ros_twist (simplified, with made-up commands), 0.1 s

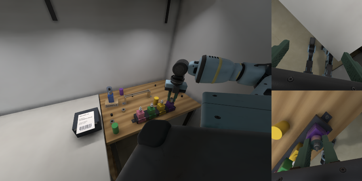R 233 -570 87, 1 0 -100, -95 -31 -1, 24. L 442 134 272, 0 0 -100, 0 -100 0, 110. Head -57 34. Camera 184 -74 458, 45 -69 -57, -84 -54 0

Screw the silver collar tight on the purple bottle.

right_twist: {linear: {x: 0.004, y: 0.001, z: -0.002}, angular: {x: 0.01, y: -0.02, z: -1.51}}
right_gripper: {position: 0.000}
left_twist: {linear: {x: 0.000, y: 0.000, z: 0.000}, angular: {x: 0.00, y: 0.00, z: 0.00}}
left_gripper: {position: 0.110}
head: {pan: 0.00, tilt: 0.00}
